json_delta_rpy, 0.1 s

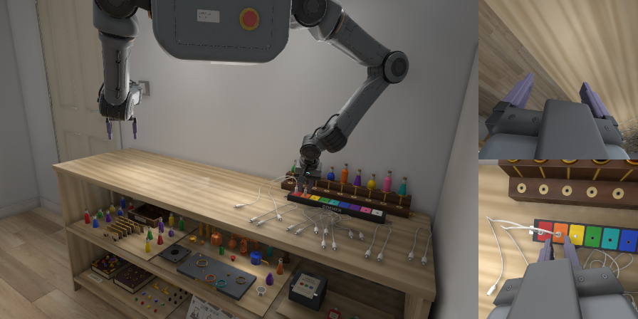R 165 -370 71, 42 -18 -89, -46 -89 -3, 23. L 544 347 206, 0 0 -100, 0 -100 0, 94. Base. Camera -800 120 479, 94 -22 -28, -21 -98 3

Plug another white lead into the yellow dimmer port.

{"right": {"position": {"x": -3.7, "y": 9.5, "z": 9.1}, "rotation": {"roll": 2.3, "pitch": 3.1, "yaw": -0.9}}}
